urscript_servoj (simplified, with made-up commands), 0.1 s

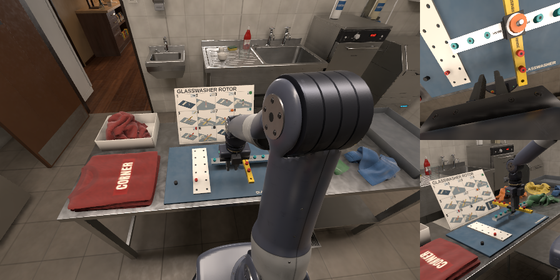R joints -2 25 103 0 52 3, 434 15 123, 1 -1 -100, 0 -100 1, 22. Torso joints 527. Base. Head -6 45. Camera 22 146 706, 70 -7 -71, -10 -100 0
servoj([-0.0423, 0.4312, 1.7975, -0.0064, 0.9048, 0.0480])
rq_move(205)
set_torso([0.527])
set_base([0.000, 0.000, 0.0000])
set_head([-0.0962, 0.7855])

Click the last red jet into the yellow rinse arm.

servoj([-0.1776, 0.4960, 1.7793, -0.0016, 0.8584, 0.1804])
set_base([0.000, 0.000, 0.0002])
